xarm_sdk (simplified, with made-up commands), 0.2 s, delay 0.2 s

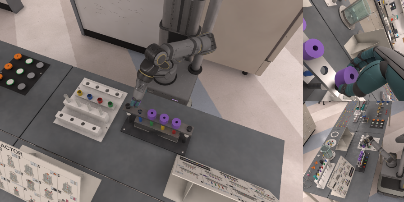R 440 -5 230, 0 -26 -97, 100 -1 0, 32, tips 13 13 105, 20 58 106, 5 58 106. Base. Camera 830 205 990, -47 -17 -86, -38 93 2
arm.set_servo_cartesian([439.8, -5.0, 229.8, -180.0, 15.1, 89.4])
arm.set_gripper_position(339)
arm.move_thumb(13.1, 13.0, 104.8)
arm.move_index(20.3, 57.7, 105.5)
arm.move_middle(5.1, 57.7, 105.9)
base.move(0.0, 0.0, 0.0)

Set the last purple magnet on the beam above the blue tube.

arm.set_servo_cartesian([447.9, 20.2, 200.6, -179.8, 15.8, 91.3])
arm.set_gripper_position(181)
arm.move_thumb(13.2, 21.1, 103.8)
arm.move_index(19.2, 53.0, 104.6)
arm.move_middle(5.0, 53.5, 104.6)
base.move(0.0, 0.1, 0.0)
